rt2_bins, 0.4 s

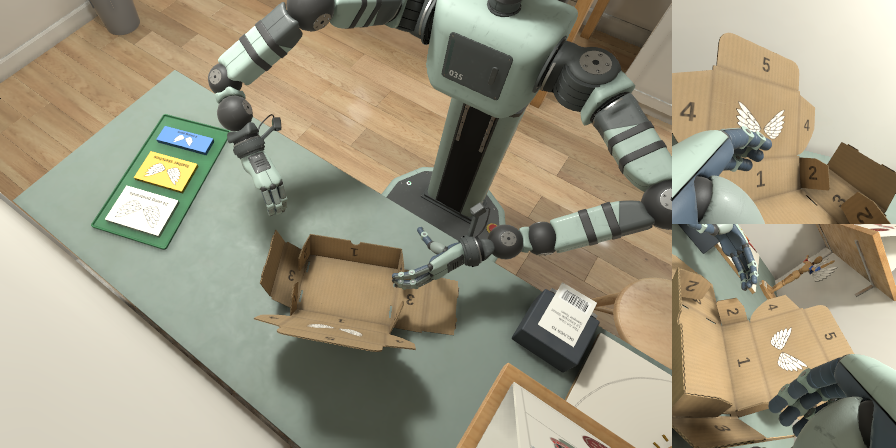R 606 -197 1009, 23 24 -94, 35 88 31, 28, tips 12 19 105, 17 60 106, 3 60 105, -10 60 102. L 534 85 975, 15 -95 -28, -99 -13 -11, 81, tips 12 26 94, 18 -104 95, 4 -105 96, -10 -105 93. Base. Camera 952 234 1878, -38 -30 -88, -58 82 -3

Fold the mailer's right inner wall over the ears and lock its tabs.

0 113 168 125 135 171 50 165 128 128 128 128 128 128 128 128 128 128 128 128 129 128 131 128 128 128 0 128 128 128 128 128 128 128 128 128 128 128 128 128 128 128
